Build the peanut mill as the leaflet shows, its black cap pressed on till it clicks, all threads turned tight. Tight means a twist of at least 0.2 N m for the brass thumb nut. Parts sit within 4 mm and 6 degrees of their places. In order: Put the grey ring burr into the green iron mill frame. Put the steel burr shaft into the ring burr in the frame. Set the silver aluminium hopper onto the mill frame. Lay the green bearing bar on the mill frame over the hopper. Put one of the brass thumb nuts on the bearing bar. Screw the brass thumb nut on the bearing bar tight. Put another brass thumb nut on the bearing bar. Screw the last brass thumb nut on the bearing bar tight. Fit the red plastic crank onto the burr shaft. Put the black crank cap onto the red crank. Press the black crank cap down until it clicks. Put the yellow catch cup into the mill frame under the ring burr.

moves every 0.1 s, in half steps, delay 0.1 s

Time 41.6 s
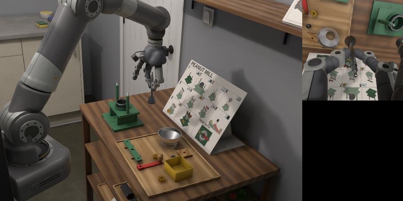C525 R503636591497600505446494584004t500484675i530598675m500511677r470598675e451539509

R420458581501446502500
R420460581501446502500
R420468581501448502500
R426490572500452500500
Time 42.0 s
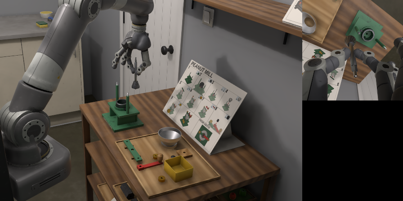C525 R488629607495600504419493558004t500484675i530594676m500511677r470594676e449542516

R436518562500460500500
R453554548503470500500
R472582530503480500500
R486590512
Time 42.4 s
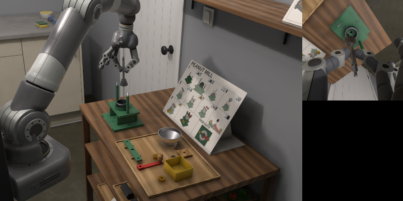C525 R473635621494600502404493529004t500484675i530594676m500511677r470594676e449547526

R495582503500498500500
R499562498
R502540499
R502518499
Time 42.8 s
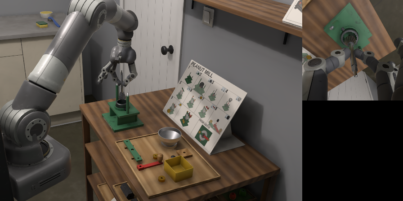C525 R471651623493600502404493526004t500484675i530594676m500511677r470594676e452552530

hold
hold
hold
R500500497503500500500
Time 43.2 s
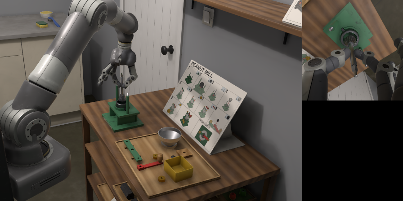C525 R472653623493600502404493527004t500484675i530594676m500511677r470594676e453552530

R502506496504502502500
R502508496
R502510499
R500510500
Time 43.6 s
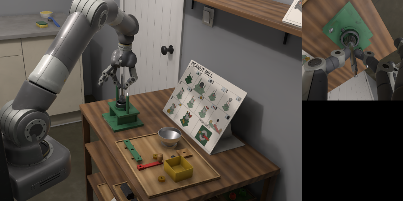C525 R472654622492600504404492527004t500484675i530594676m500511677r470594676e453552529

R502510499
R502508499
R500510500
R500510500
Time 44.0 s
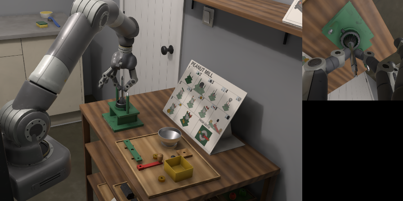C525 R472657622492600504404492527004t500484675i530594676m500511677r470594676e454553530

R499510498
R499510498
R500510500
R500510500
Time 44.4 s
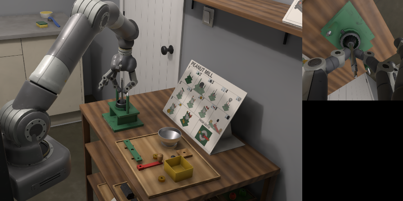C525 R472659622492600504404492527004t500484675i530594676m500511677r470594676e454554531

R500510500
R499508498
R499508498
R502506499
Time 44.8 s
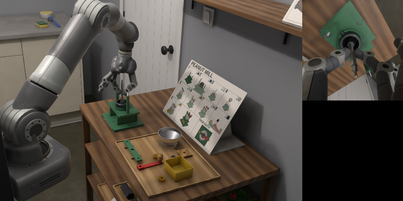C525 R472661622492600504404492527004t500484675i530594676m500511677r470594676e455554531

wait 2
R500498500
Rt500522489m500467482
R500500500t500511496m500483493
Rt500499500m500499500
